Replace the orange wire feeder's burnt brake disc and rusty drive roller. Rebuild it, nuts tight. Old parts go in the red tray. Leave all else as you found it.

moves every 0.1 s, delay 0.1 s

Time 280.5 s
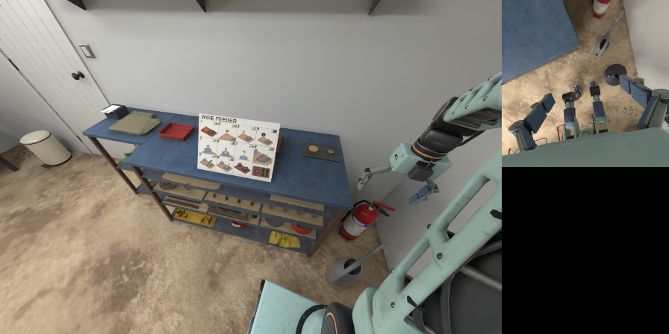C545 R607615330500600500593500463138e554507272

hold
R500497500
R500491500e500491500
R500483500e500482500
R500477500e500478500
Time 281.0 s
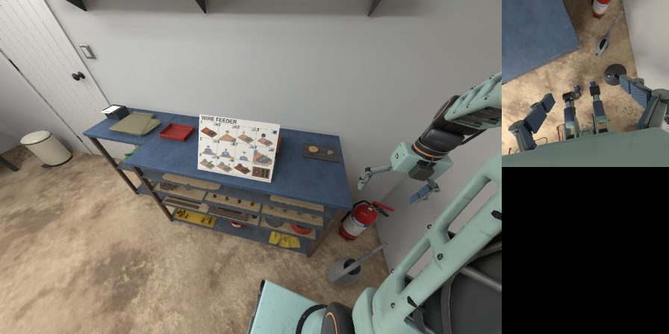C545 R607614330500600500593500463138e554508272

R500473500e499478498
R500477500e500479499
R500481500e500480501
R500481500e500480501
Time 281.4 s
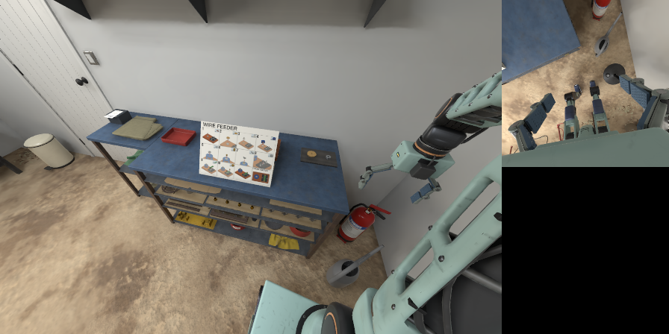C545 R607613330500600500593500463138e554508271

R500483500e501480501
R500490500e501485502
hold
hold
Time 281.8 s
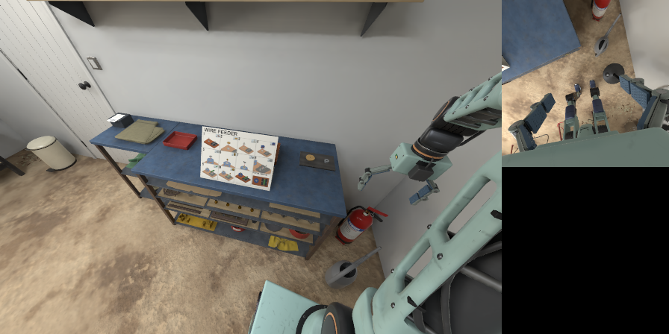C545 R607615330500600500593500463138e554507272

hold
hold
hold
hold
B501502500
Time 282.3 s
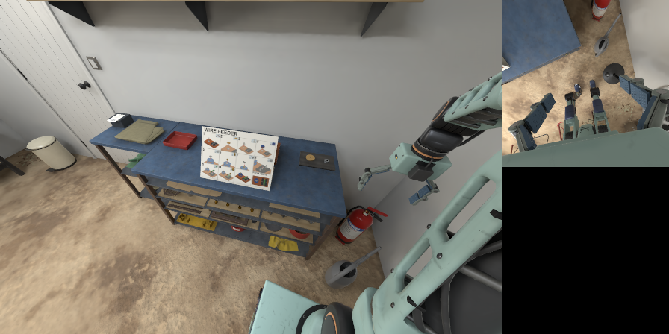C545 R607615330500600500593500463138e554507272

B502505501
B503508502
B504511502
B504513502
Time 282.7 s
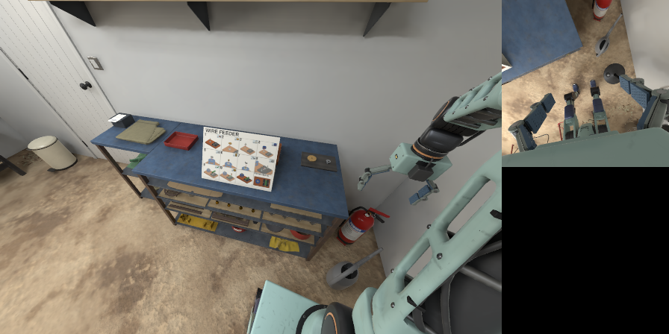C545 R607615330500600500593500463138e554507271

B505515502
B506517503
B507520504
B508522504
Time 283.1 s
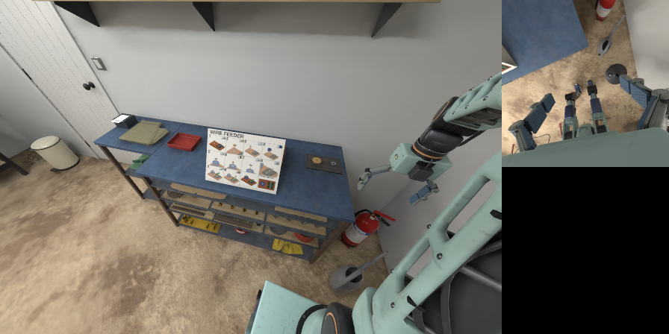C545 R607615330500600500593500463138e554507272

B509524504
B509526504
B510528505
B511529505
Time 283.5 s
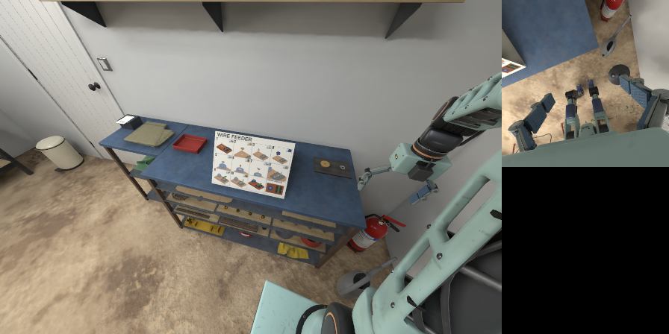C545 R607615330500600500593500463138e554507272

B511531505
B511533505
B512534506
B513535506
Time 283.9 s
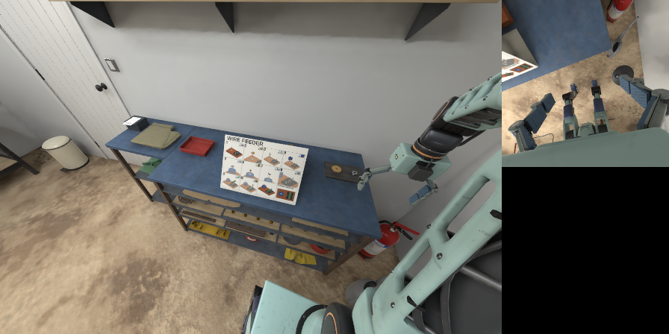C545 R607615330500600500593500463138e554507272

B513536506
B513537507
B514539507
B514539507
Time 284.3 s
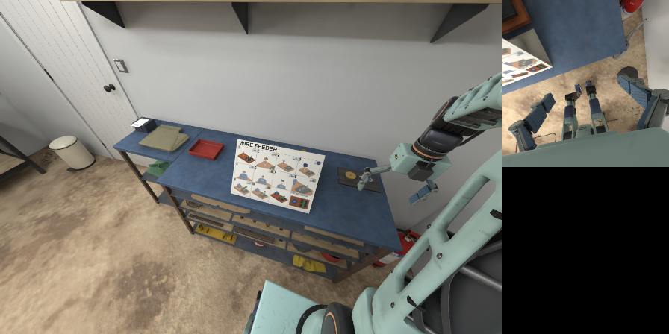C545 R607615330500600500593500463138e555507270

B514539507
B514539507
B514539506
B514540506
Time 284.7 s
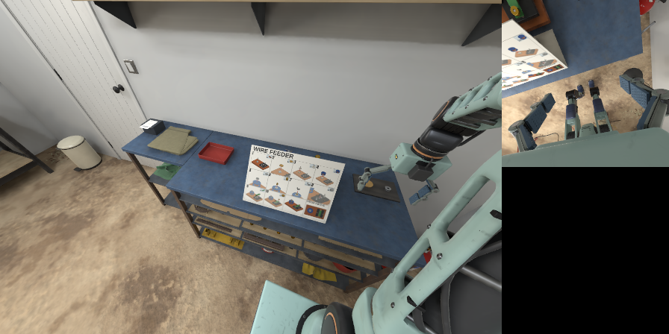C545 R607615330500600500593500463138e555507270

B514540507
B514540507
B514538507
B513537506
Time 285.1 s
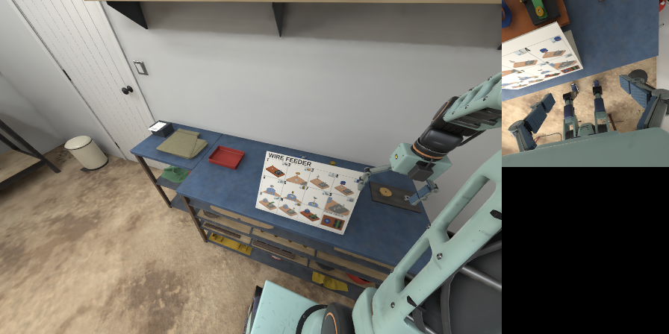C545 R607615330500600500593500463138e555507270

B513537506
B513537506
B513536506
B512533506
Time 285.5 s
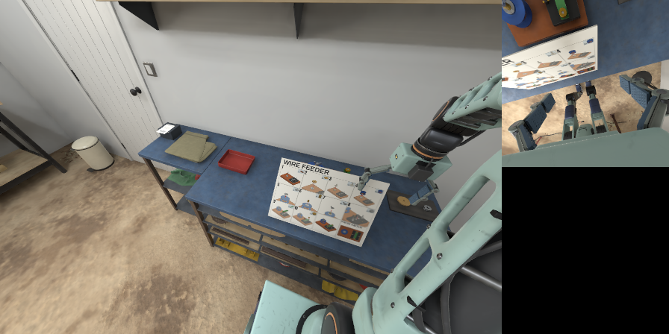C545 R607615330500600500593500463138e556507270

B511531506
B511531506
B510530505
B510528504
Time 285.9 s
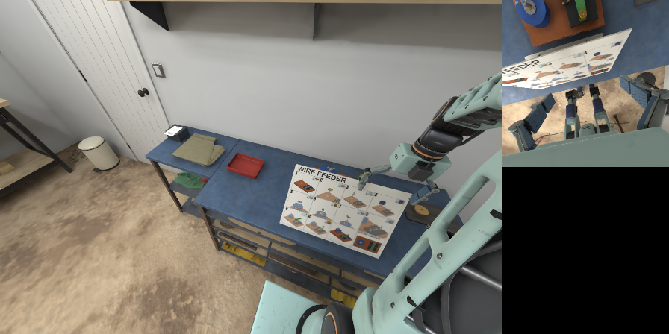C545 R607615330500600500593500463138e555507271

B509525504
B508523504
B508521504
B507518503
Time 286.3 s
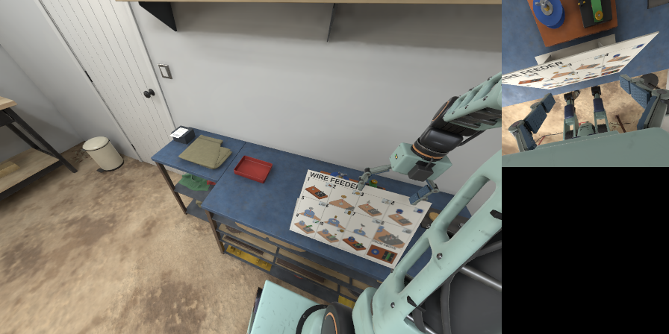C545 R607615330500600500593500463138e554507272

B506516503
B505514503
B504512502
B503510501
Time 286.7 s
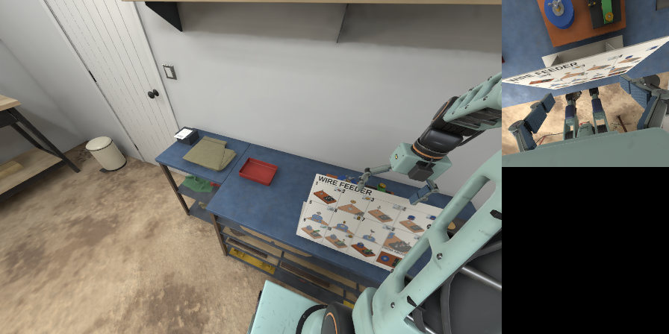C545 R607615330500600500593500463138e554507272

B503507501
B502504501
hold
hold
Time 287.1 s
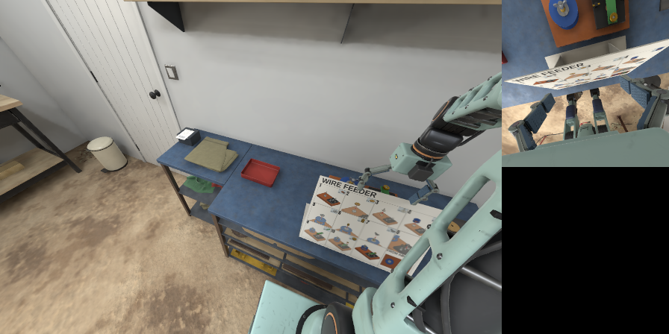C545 R607615330500600500593500463138e554507272

hold
hold
hold
R500493500500500500460
R500485501500501500460
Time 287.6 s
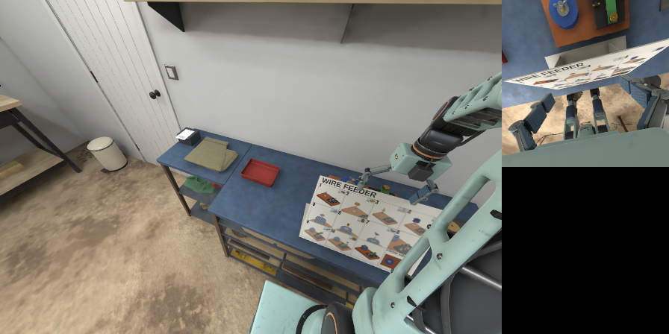C545 R607615330500600500593500463138e554507272

R503477510500506500460
R506476520500513500460
R510493533500522500460
R513511543500528500460
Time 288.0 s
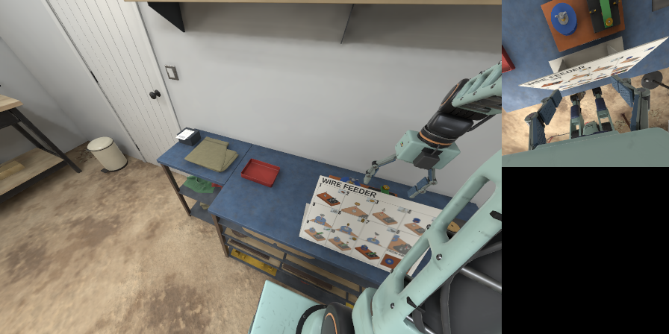C545 R609605336500600500587500450098e555509276

R514521548500531500460
R514523548500532500460
R513522547501531500473
R514522547502531499500
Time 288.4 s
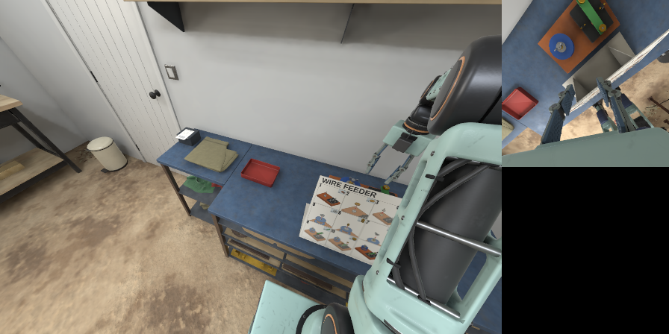C545 R615614357499600498555499416040e561522296

R514523547501531499500
R513524546501530499500
R512528538501525499500
R509533528502519499500
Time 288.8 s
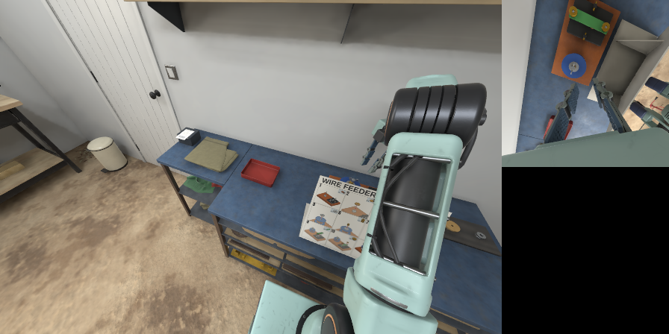C545 R620622374500600499517499401034e565535309

R506536516502511500500
R503535507
R501531501501501499500
R500525500
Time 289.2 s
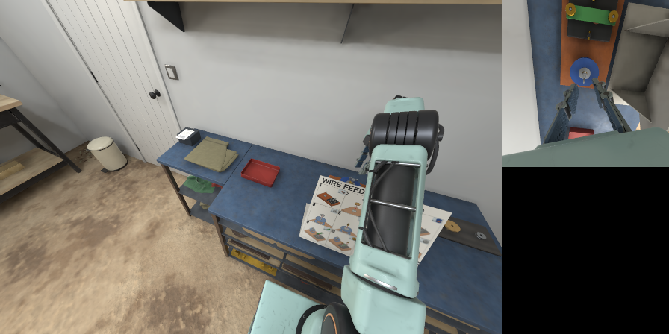C545 R622639383500600499499499400034e569549317

R500516501
R500509500
R500504500
hold
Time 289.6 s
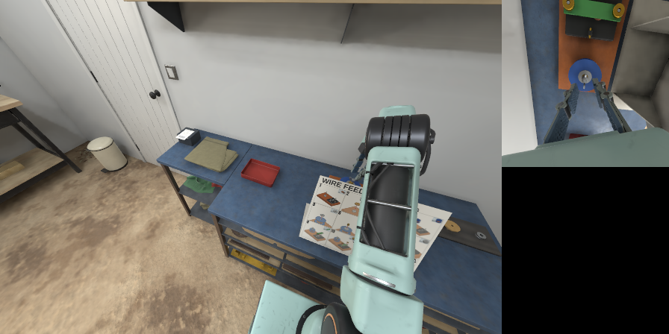C545 R622645383500600500498500400034e569550318

hold
hold
R501505500
R502511500
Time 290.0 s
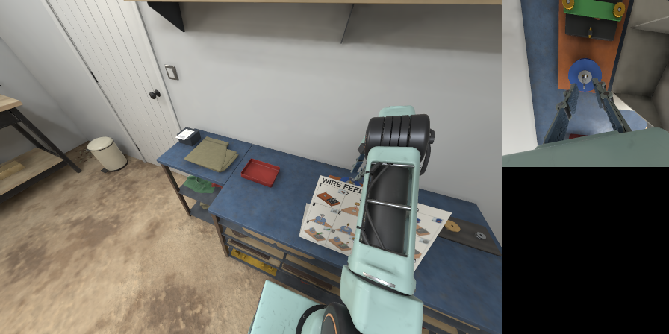C545 R622646383500600500498500400034e569550318

R501517501
R501519501
R500516500
R500509500
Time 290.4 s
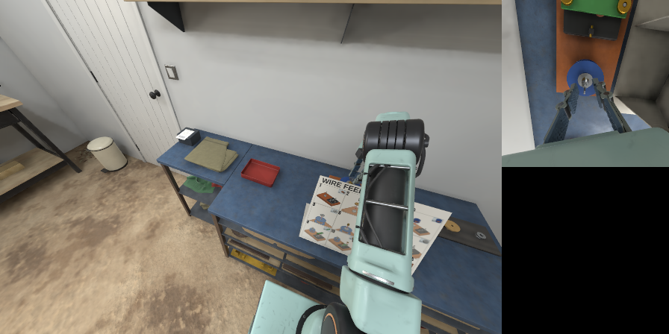C545 R623653383500600500498500400034e570553319

hold
R500501500
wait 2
R500500500500500500466
hold
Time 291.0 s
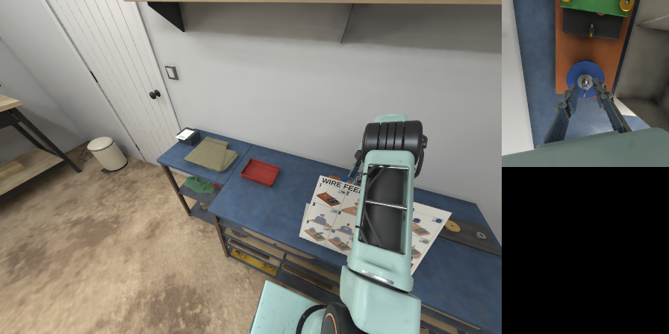C545 R623655383500600500498500400034e570554320

hold
hold
hold
hold
